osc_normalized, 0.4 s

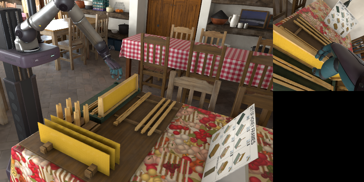R 508 287 961, 1 0 -100, 100 -1 1, 30, tips 15 25 124, 23 69 125, 6 69 125, -10 40 65, -22 39 58. Base. Camera 1234 -802 1526, -41 79 -45, 88 48 5

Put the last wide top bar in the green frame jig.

[0.533, -0.026, -0.070, -0.005, 0.002, 0.013, 0.39, 0.000, 0.000, 0.000, 0.000, 0.000, 0.000, 0.000, 0.000, 0.000, 0.000, 0.000, 0.000, 0.005, 0.000, 0.002, 0.000, 0.000, 0.000]
